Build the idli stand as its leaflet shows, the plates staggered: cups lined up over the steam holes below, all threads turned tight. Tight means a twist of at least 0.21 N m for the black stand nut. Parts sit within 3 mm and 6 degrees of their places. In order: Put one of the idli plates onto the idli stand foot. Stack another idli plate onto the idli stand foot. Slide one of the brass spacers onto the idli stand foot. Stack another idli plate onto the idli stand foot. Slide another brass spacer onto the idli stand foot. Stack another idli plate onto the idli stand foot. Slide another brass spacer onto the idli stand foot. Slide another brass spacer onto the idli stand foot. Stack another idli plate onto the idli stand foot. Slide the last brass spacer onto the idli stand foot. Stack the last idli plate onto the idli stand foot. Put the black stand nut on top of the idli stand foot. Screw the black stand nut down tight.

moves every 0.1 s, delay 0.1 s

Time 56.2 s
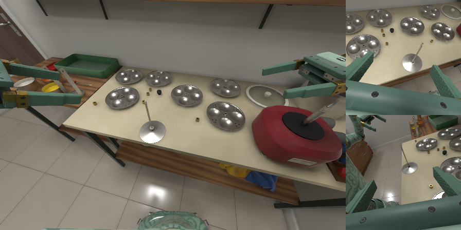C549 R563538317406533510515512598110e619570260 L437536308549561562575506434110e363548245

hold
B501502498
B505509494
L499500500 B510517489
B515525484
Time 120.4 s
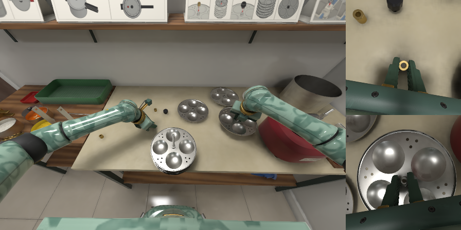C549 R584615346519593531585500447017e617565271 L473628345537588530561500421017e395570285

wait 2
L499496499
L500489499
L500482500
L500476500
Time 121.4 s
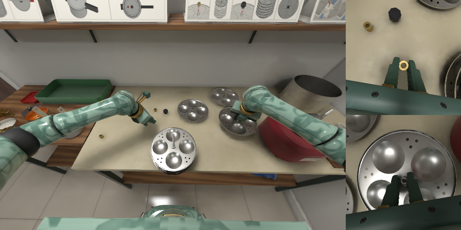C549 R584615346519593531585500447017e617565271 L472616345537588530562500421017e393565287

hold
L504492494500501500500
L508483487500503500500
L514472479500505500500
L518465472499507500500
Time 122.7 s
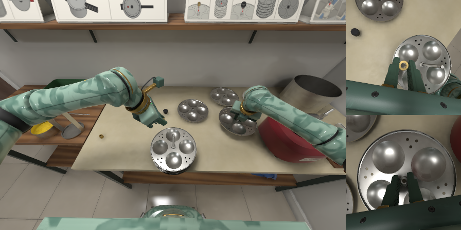C549 R584615346519593531585500447017e617565271 L491581317543588520542500409017e397547296

L519487470499507500500
L516499475499506500500
L510508484
L504511493
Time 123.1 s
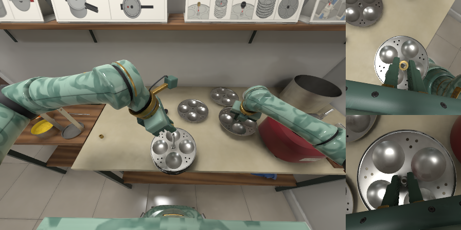C549 R584615346519593531585500447017e617565271 L498575306544588516533500406017e404542301

L501508498
L500503499
hold
hold
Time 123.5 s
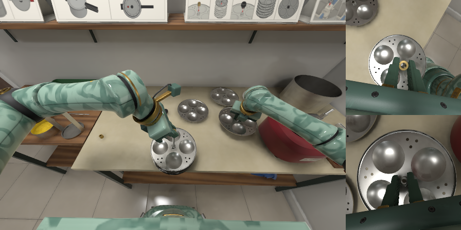C549 R584615346519593531585500447017e617565271 L500578303545588515531500405017e405545301

L500499499
L500499498
L501499497
hold
hold
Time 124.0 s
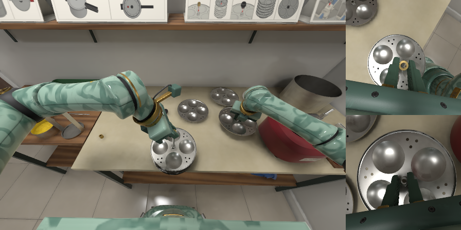C549 R584615346519593531585500447017e617565271 L500578302545588515532500405017e405545301

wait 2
L499500500
L499502500
L500504500
L500505500
L500504499
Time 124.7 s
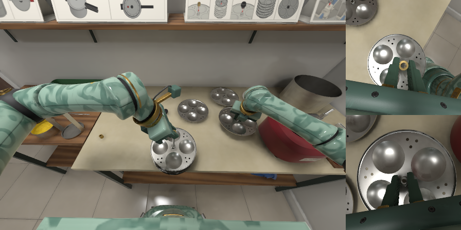C549 R584615346519593531585500447017e617565271 L500579303545588515531500405017e405545301

L500504499
hold
hold
L500499499
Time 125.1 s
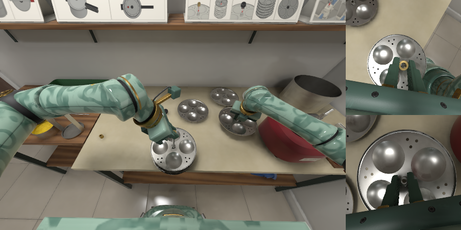C549 R584615346519593531585500447017e617565271 L500580303545588515532500405017e405546301

L500495499
L500494500
hold
hold
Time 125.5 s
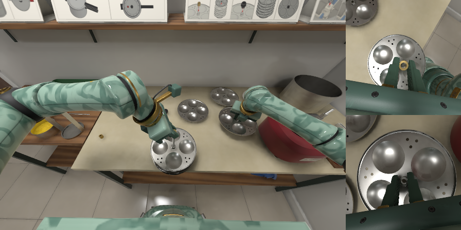C549 R584615346519593531585500447017e617565271 L500578302545588515531500405017e405544301

hold
L500500499
L500501499
L500502499
L500503500
L500505500
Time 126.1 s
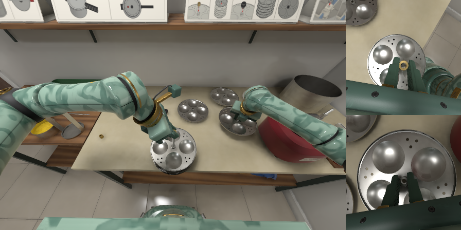C549 R584615346519593531585500447017e617565271 L500579302545588515531500405017e405545301

L499505499
L499504499
hold
hold
L499499499
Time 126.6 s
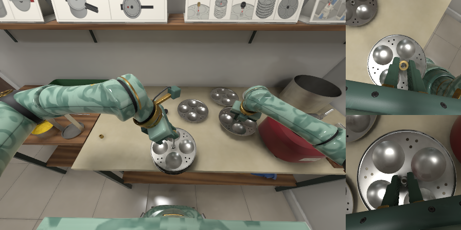C549 R584615346519593531585500447017e617565271 L500580303545588515531500405017e405546301

L499496499
L500495500
hold
hold
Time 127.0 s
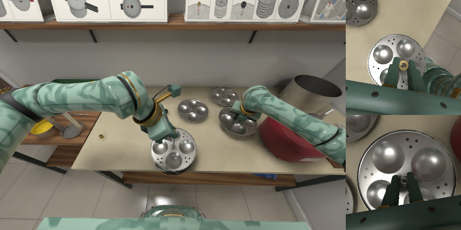C549 R584615346519593531585500447017e617565271 L500578303545588515531500405017e405545301

L500499499
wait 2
L500500499
L500502499
L500504499e501507499
L500504500
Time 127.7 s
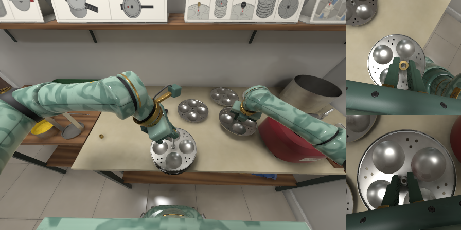C549 R584615346519593531585500447017e617565271 L500579302545588515531500405017e405545301

L500504500
L500504500
hold
hold
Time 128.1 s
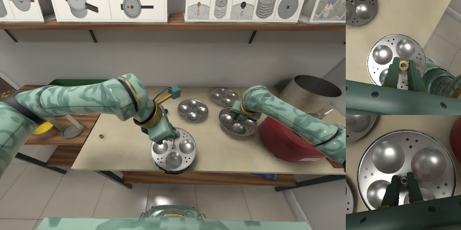C549 R584615346519593531585500447017e617565271 L500579303545588515531500405017e405547301

L500500500
L500496500
L499495502
L499497504
L499499503
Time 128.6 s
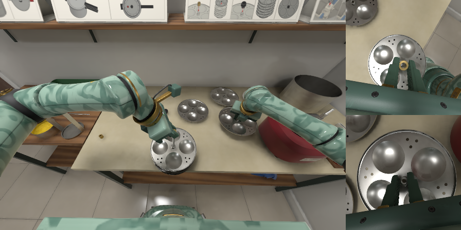C549 R584615346519593531585500447017e617565271 L500578303545588515531500405017e405545301

hold
hold
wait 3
L500502499
L500504499
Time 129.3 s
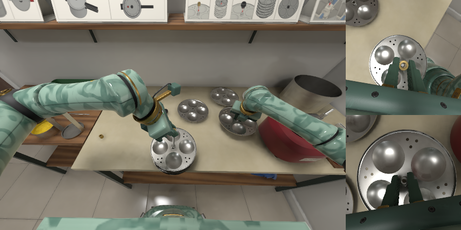C549 R584615346519593531585500447017e617565271 L500578304545588515531500405017e405545301

L499506500
L499507500
L500508499
L500508499
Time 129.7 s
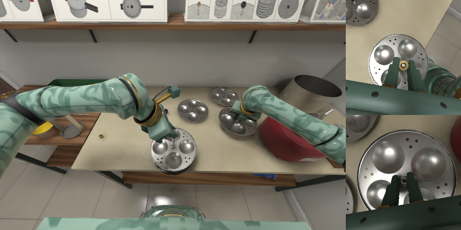C549 R584615346519593531585500447017e617565271 L500580304545588515531500405017e405547301

L500507500
L499506500
hold
hold
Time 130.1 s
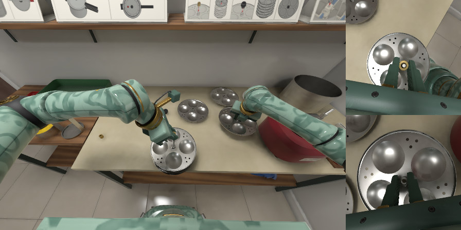C549 R584615346519593531585500447017e617565271 L500584304545588515531500405017e404550300

hold
L500509500
L500520500
L500530500
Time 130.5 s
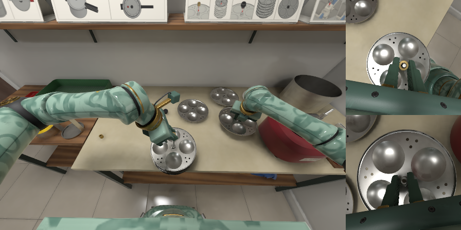C549 R584615346519593531585500447017e617565271 L500586304545588515531500405017e404551299

L499534500
L499530500501500500500
L500523500
L500515500
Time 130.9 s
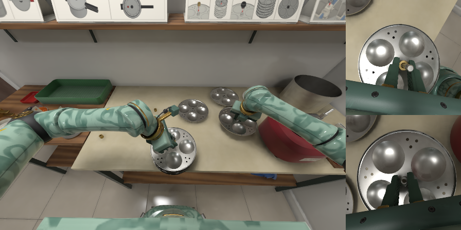C549 R584615346519593531585500447017e617565271 L500599304545588515531500405017e404561296

L499509500500500500523
L499504500
hold
hold
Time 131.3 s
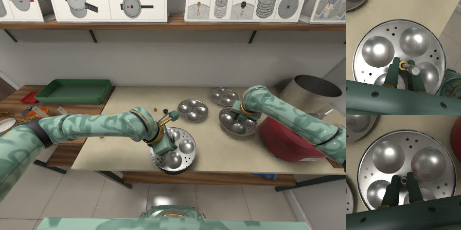C549 R584615346519593531585500447017e617565271 L500603304545588515531500405016e403564294

hold
hold
R499498499 L499498498
R493493497500498500500 L491492496
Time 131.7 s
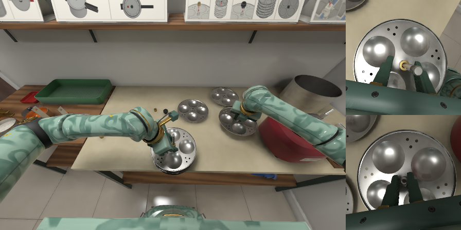C549 R584615346519593531585500447017e617565271 L500604304545588515531500405039e403564294

R484488494500495500500e498501502 L480486495500499500500
R473480491500491500500 L469487498499495501500
R464474488500489500500 L463493503499490501500
R460471487500487500500 L460501509498485501500
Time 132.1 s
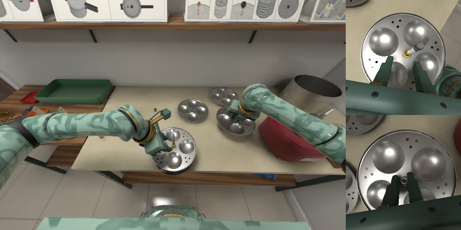C549 R578610344517593532589500454017e616564272 L492600303544588516534500406039e396560291

R458470487500486500500 L458507512498483501500e470497474
R458470486499487500500 L457509513498482502500
R458470486499487500500 L457508513498482502500
R457470486500486500500 L457508514498482502500
